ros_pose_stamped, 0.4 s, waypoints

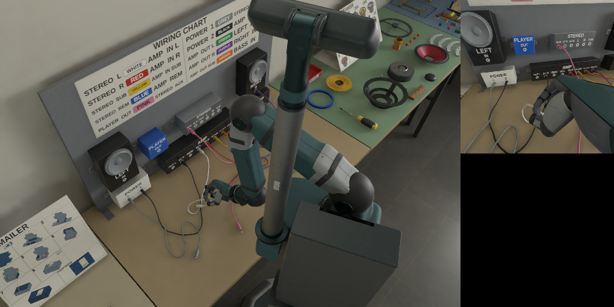R 110 460 124, -41 56 -72, 80 60 1, 0, tips 17 40 107, 19 51 107, 7 45 66. Base. Camera -579 94 1326, 60 23 -77, 36 -93 0
pose: {position: {x: 0.1099, y: 0.4600, z: 0.1244}, orientation: {x: -0.414, y: -0.829, z: -0.172, w: 0.334}}
gripper: {position: 0.0000}
thumb: {thumb_x: 0.0172, thumb_y: 0.0401, thumb_z: 0.1070}
index: {index_x: 0.0193, index_y: 0.0505, index_z: 0.1073}
middle: {middle_x: 0.0067, middle_y: 0.0446, middle_z: 0.0655}
base: {forward: 0.0000, left: 0.0000, turn_left: 0.000}

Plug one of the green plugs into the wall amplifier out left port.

pose: {position: {x: 0.1772, y: 0.4473, z: 0.0826}, orientation: {x: -0.476, y: -0.792, z: -0.197, w: 0.327}}
gripper: {position: 0.0003}
thumb: {thumb_x: 0.0182, thumb_y: 0.0437, thumb_z: 0.1051}
index: {index_x: 0.0202, index_y: 0.0480, index_z: 0.1063}
middle: {middle_x: 0.0067, middle_y: 0.0447, middle_z: 0.0649}
base: {forward: 0.0000, left: 0.0000, turn_left: 0.001}
